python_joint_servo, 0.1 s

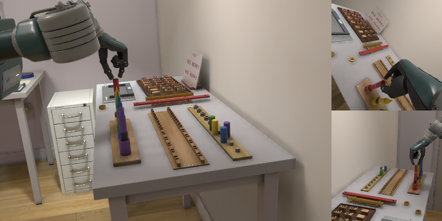R joints 97 28 -81 129 67 -82 70, 404 78 977, 1 1 -100, 84 55 1, 6, tips 15 33 124, 15 64 125, 7 43 74, -10 40 65, -21 39 59. Torso joints 599. Base. Camera 526 -985 1177, 3 95 -30, 100 -5 -7
arm.servo_j([1.686, 0.487, -1.421, 2.252, 1.162, -1.427, 1.219])
arm.gripper.move(0.006)
arm.move_thumb(0.015, 0.033, 0.124)
arm.move_index(0.015, 0.064, 0.125)
arm.move_middle(0.007, 0.043, 0.074)
arm.move_ring(-0.010, 0.040, 0.065)
arm.move_little(-0.021, 0.039, 0.059)
torso.move(0.599)
base.move(0.000, 0.000, 0.000)

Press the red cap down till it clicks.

arm.servo_j([1.692, 0.488, -1.411, 2.241, 1.186, -1.430, 1.208])
arm.gripper.move(0.001)
arm.move_thumb(0.015, 0.037, 0.124)
arm.move_index(0.016, 0.059, 0.125)
arm.move_middle(0.007, 0.043, 0.075)
arm.move_ring(-0.010, 0.040, 0.066)
arm.move_little(-0.021, 0.039, 0.060)
